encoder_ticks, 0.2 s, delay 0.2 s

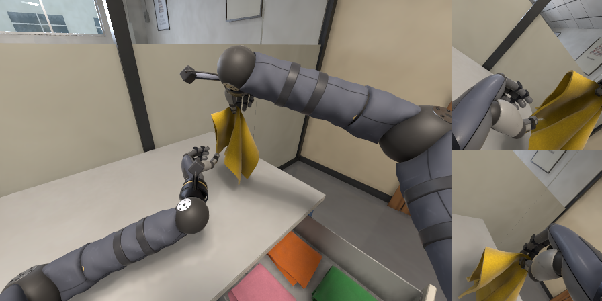R joints 111 25 -84 89 48 -90 73, 667 -115 1142, 42 -11 -90, 87 -23 44, 0, tips 17 45 122, 21 60 126, 4 60 125, -13 53 121, -28 55 109. L joints 59 18 -68 110 -23 -76 152, 622 -34 1020, 74 -67 -6, -67 -73 -14, 23, tips 15 -28 124, 21 -66 126, 4 -66 125, -13 -67 122, -27 -69 109. Torso joints 572. Base. Head -8 30. Camera 140 -13 1309, 86 -12 -50, -14 -99 0
3313,2338,1095,3056,2590,1026,2875,0,17,45,122,21,60,126,4,60,125,-13,53,121,-28,55,109,2714,2257,1271,3297,1785,1180,3783,23,15,-28,124,21,-66,126,4,-66,125,-13,-67,122,-27,-69,109,572,0,0,2048,1956,2389

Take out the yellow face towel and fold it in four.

3313,2339,1095,3056,2590,1027,2875,0,19,69,109,20,41,119,5,51,121,-13,53,121,-28,55,109,2718,2241,1272,3273,1783,1189,3784,23,15,-28,124,21,-66,125,4,-66,125,-13,-66,122,-27,-68,109,572,0,0,2048,1957,2390
